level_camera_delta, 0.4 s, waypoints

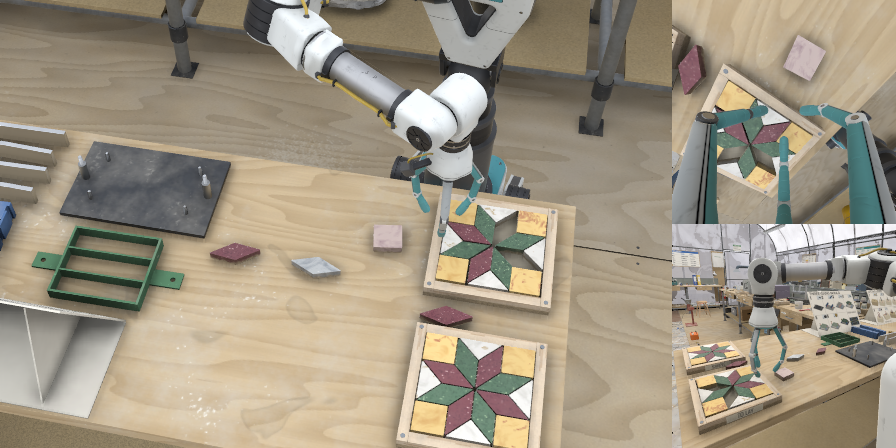R 188 1376 1080, 0 100 0, 11 0 99, 56, tips 0 -35 200, 29 17 199, -30 17 199. Base. Camera 1446, 0 79 61, 100 1 0

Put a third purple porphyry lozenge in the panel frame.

R336500483500492500501t500500500i500500500m500500500 B500500500
